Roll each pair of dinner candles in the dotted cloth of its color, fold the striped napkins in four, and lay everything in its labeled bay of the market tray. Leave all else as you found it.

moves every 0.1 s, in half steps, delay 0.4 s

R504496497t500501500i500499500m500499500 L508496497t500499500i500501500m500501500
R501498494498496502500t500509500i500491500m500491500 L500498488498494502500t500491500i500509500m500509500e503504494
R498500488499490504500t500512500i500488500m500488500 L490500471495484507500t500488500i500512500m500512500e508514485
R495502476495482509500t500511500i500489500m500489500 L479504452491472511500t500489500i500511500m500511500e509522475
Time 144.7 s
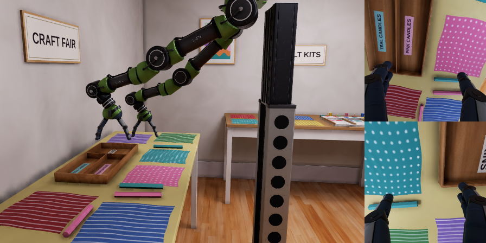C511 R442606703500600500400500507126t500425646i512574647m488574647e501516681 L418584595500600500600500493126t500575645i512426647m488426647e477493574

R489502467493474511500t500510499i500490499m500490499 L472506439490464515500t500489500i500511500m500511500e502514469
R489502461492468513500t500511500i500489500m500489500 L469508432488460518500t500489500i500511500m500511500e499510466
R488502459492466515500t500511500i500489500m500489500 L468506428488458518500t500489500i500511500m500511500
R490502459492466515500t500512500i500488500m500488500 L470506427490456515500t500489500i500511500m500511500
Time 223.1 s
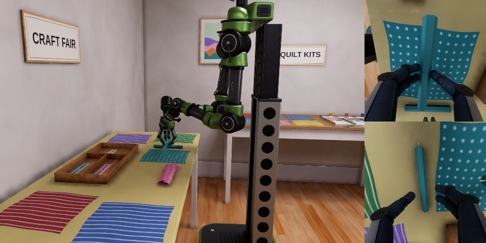C511 R476614721500600499493499400040t500471646i512528647m488528647e559569724 L478612671500600500401500513019t500518645i512482646m488482646e562569616

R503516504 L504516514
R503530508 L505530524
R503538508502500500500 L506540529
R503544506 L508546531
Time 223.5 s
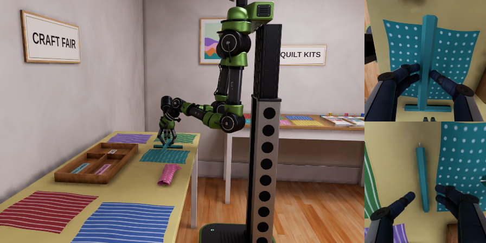C511 R476614721500600499493499400040t500471646i512528647m488528647e559569724 L478612671500600500401500513019t500518645i512482646m488482646e562569616

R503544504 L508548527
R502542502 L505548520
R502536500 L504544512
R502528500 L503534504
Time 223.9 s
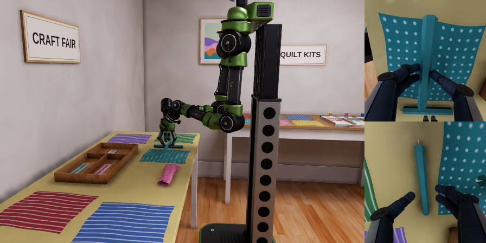C511 R477619722500600500493500400040t500471646i512528647m488528647e560569724 L478617675500600500401500513019t500518645i512482646m488482646e561569617

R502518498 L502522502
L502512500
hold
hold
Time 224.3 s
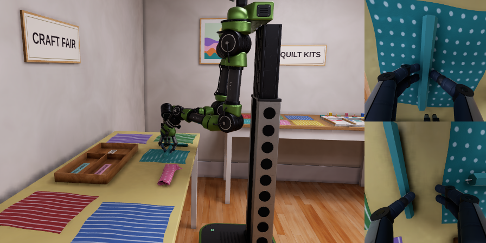C511 R477626723500600500493500400040t500471646i512528647m488528647e560569724 L479625678500600500401500513019t500518645i512482646m488482646e560569618

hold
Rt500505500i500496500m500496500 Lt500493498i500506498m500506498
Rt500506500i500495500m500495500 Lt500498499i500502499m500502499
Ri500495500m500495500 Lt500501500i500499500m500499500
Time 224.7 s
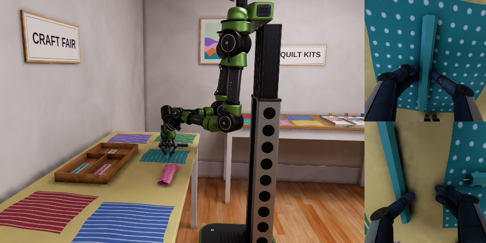C511 R477628723500600500493500400040t500471646i512528647m488528647e560569724 L479628679500600500401500513019t500518645i512482646m488482646e560569618

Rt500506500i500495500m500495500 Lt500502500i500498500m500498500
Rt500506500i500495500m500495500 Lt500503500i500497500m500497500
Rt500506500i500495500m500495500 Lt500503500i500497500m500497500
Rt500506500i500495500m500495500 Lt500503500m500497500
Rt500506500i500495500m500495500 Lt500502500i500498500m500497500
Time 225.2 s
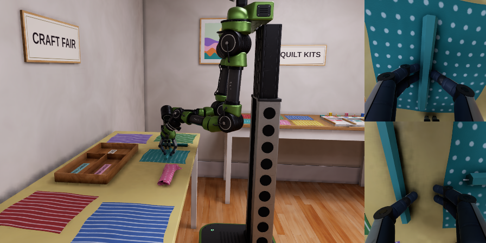C511 R477628723500600500493500400028t500477646i512523647m488523647e560569724 L479628679500600500401500513022t500520645i512481646m488481646e560569618

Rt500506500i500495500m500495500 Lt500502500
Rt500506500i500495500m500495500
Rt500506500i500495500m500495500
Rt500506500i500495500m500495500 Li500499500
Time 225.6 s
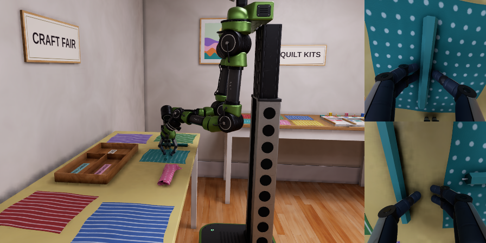C511 R477628723500600500493500400017t500484646i512518647m488518647e560569724 L479628679500600500401500513028t500523645i512478646m488478646e560569618

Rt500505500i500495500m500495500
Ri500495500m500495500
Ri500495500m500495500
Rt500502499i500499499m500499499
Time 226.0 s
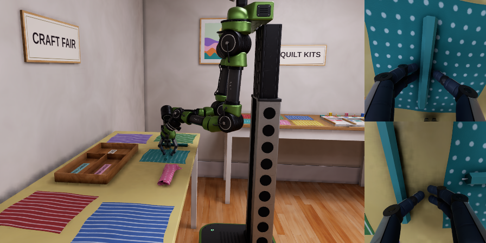C511 R477628723500600500493500400003t500492646i512511647m488512647e560569724 L479628679500600500401500513030t500524645i512477646m488476646e560569618

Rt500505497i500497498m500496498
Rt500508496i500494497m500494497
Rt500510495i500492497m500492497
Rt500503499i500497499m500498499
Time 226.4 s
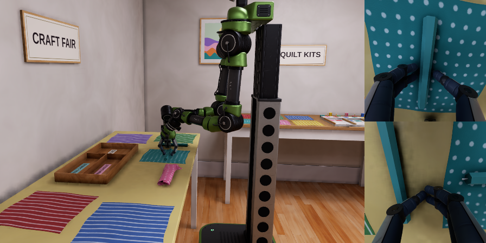C511 R477628723500600500493500400000t500495646i512507647m488507647e560569724 L479628679500600500401500513031t500524645i512476646m488476646e560569618

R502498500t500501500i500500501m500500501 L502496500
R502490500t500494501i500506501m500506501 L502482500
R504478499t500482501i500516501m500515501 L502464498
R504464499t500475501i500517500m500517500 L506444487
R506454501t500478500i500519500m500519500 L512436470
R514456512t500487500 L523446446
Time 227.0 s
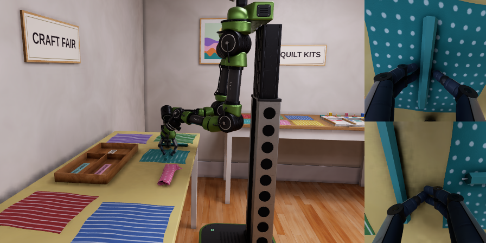C511 R477628723500600500493500400000t500497645i512506646m488506646e560569724 L479628679500600500401500513031t500524645i512476646m488476646e560569618

R522466525 L530466425
R529478536500502500500 L536480412
R532486542 L538486408
R530496540 L538488408
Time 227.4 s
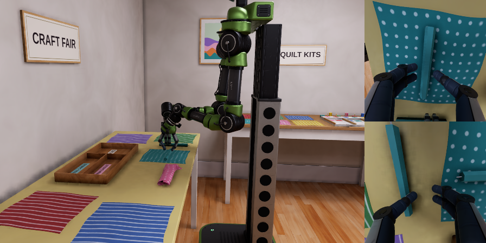C511 R477621723500600500493500400037t500472645i512526647m488526647e561569724 L480617674500600500401500513031t500524645i512476646m488476646e563569615

R527504537500502500500 L536488410500498500500
R520508528 L533488417
R514508516 L530490427
L523492444
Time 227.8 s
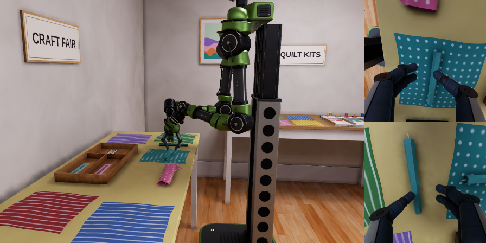C511 R482618729500600500492500400042t500470646i512529647m488529647e565569726 L486615661500600501401500513031t500524645i512476646m488476646e572569609

R505502503 L515494462498500500500
L509498481
L505498491
hold
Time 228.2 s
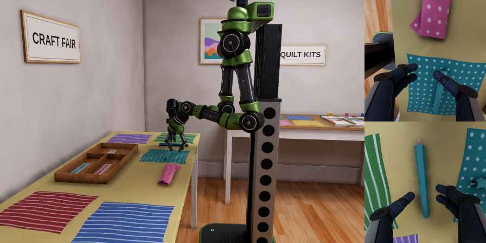C511 R485620733500600500492500400042t500470646i512529647m488529647e569569726 L491613647500600501401500512031t500524645i512476646m488476646e584566605

hold
hold
R502506500
R502514500
R502524502500502500500
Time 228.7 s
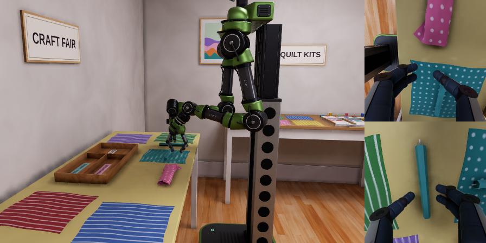C511 R485620734500600500492500400042t500470646i512529647m488529647e569569726 L492612643500600500401500512031t500524645i512476646m488476646e588565604

R501530504
R501532504
R502530502500502500500
R502524502
R502516502
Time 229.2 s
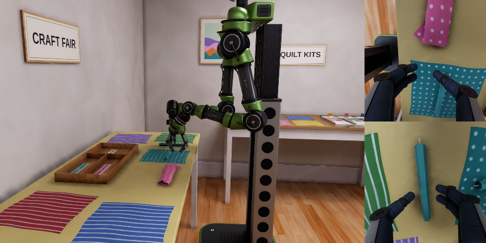C511 R485622734500600500492500400042t500470646i512529647m488529647e569569726 L492612643500600500401500512031t500524645i512476646m488476646e588565604

hold
hold
hold
Rt500504500i500496500m500496500
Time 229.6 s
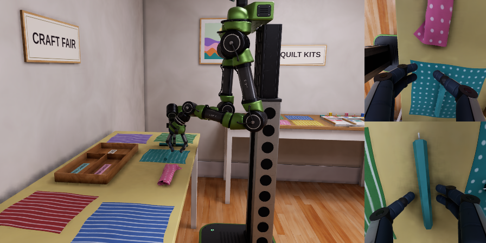C511 R485627734500600500490500400042t500470646i512529647m488529647e569569726 L492612643500600500401500512031t500524645i512476646m488476646e588565604

Rt500505500i500495500m500495500
Rt500505500i500495500m500495500
Rt500505500i500495500m500495500
Rt500505500i500495500m500495500
Rt500505500i500495500m500495500
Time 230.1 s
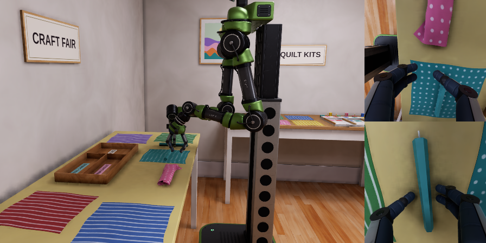C511 R485629734500600500490500400039t500472646i512528647m488528647e569569726 L492612643500600500401500512031t500524645i512476646m488476646e588565604

Rt500505500i500495500m500495500
Rt500505500i500495500m500495500
Rt500505500i500495500m500495500
Rt500502499i500499499m500499499
